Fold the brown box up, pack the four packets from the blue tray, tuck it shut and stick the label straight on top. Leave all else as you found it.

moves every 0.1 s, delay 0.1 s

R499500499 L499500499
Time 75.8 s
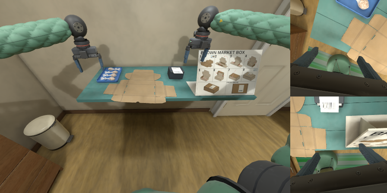C540 R575555405500600500597500523110e666519319 L418563387500600500597500523110e332526294 E488540

R499498499 L499498499
R499494498e498495503 L499494499e505495507
R499488498e498488503 L499489498e505489507
R499481498e498484504 L499482498e505484507
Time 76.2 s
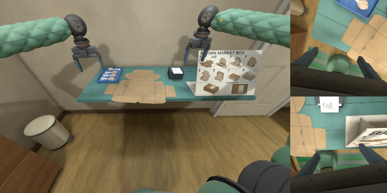C540 R575555405500600500597500523110e666519319 L418562387500600500597500523110e332527294 E488540

R499476499e498481504 L499478498e506481508
R499475499e497480504 L499476499e506480508
R499477499e498481504 L500477499e506480508
R500480499e498481504 L500480499e505481508
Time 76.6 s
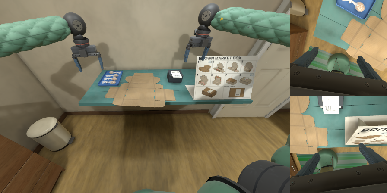C540 R575553405500600500597500523110e666519319 L418560387500600500597500523110e332526294 E488540

R500479499e498479503 L499480499e505480508
R499479498e498479503 L499480499e505480507
R499479498e498480504 L499479498e505480507
R499479498e498481504 L499480498e505480508
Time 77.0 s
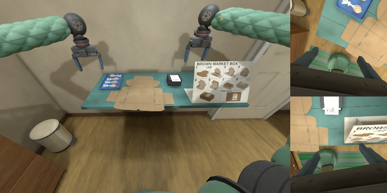C540 R575553405500600500597500523110e666518319 L418561386500600500597500523110e332526294 E488540

R499478499e498479504 L499479499e506479508
R499478499e497479504 L499478499e506479508
R499479499e498480504 L499479499e506481508
R499479498e498480504 L499480498e506481508
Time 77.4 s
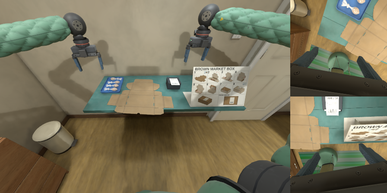C540 R575553405500600500597500523110e666519319 L418561387500600500597500523110e332526294 E488540

R499478498e498479504 L499479498e506480508
R499479498e498480504 L499479498e506480508
R499482499e498481504 L499482499e506481508
R499488499e498485504 L499488499e506485508
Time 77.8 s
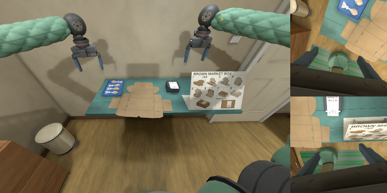C540 R575554404500600500597500523110e666520318 L418561386500600500597500523110e332527294 E488540

R499494499e498493504
hold
hold
hold
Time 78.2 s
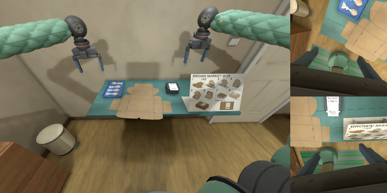C540 R575555405500600500597500523110e666519318 L418563386500600500597500523110e332526294 E488540

hold
L499499498
B500504496
B501512488
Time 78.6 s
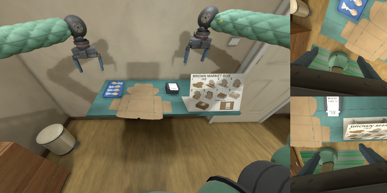C540 R575555404500600500597500523110e666519319 L418562386500600500597500523110e332526293 E488540

B503522477
B505533466
B507543456
B508550448
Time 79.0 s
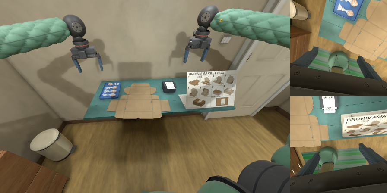C540 R574555404500600500597500523110e665518321 L417562386500600500597500523110e331526290 E488540

B508557441
B508560439
B508562435
B508563435
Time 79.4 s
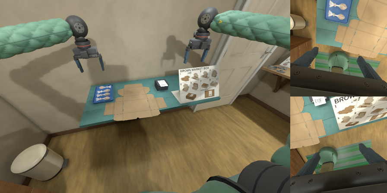C540 R577555406501600500597500523110e669519319 L420563388500600500597500523110e336526296 E488540

B509562437
B509557441
B508554444
B507548451
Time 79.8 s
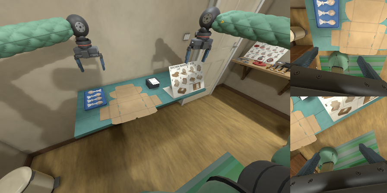C540 R578555405500600500597500523110e671520323 L421562387500600500597500523110e337525293 E488540

B506541459
B504531469
B502521478
B501510489
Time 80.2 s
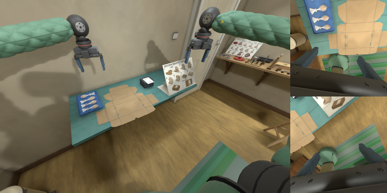C540 R578555405500600500597500523110e671520320 L421563387500600500597500523110e338525295 E488540

hold
hold
hold
hold
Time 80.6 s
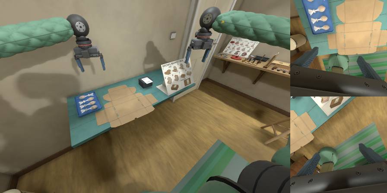C540 R578555405500600500597500523110e669520319 L420562387500600500597500523110e335525296 E488540

hold
hold
hold
hold
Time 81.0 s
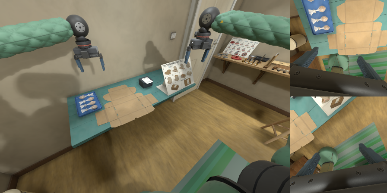C540 R577555405500600500597500523110e670520319 L420563387500600500597500523110e336526296 E488540

R502500498
R501501499
E512499
E534498
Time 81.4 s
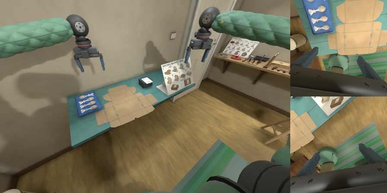C540 R579555404500600500598500522110e670520317 L422563388500600500598500522110e336526298 E489540

E557497
E564497
E549498
hold
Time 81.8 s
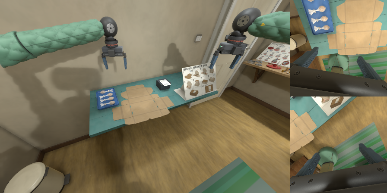C539 R619555381500600500600500498110e686520274 L462563402500600500600500498110e358526335 E502539

hold
hold
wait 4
R500500499
R497501501501501502500
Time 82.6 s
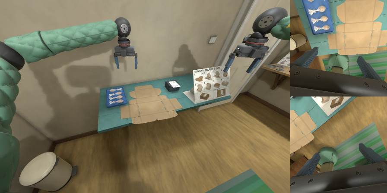C539 R624555376500600500600500494110e688520267 L469563403500600500600500494110e362526340 E504539

R492501503501502504500
R487501506501503506500
R482501509502505508500e494495514
R477501511503506510500e494495514
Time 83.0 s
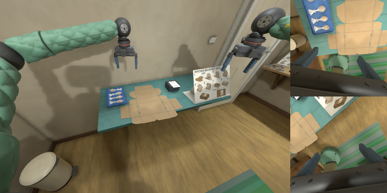C539 R620555378495600501599505491110e687520269 L469563403500600500600500494110e362526340 E504539

R471499512503507513500e493495516
R467498514502509515500e492494518
R463496517502510517500e492497520
R458493519502512519500e491497521
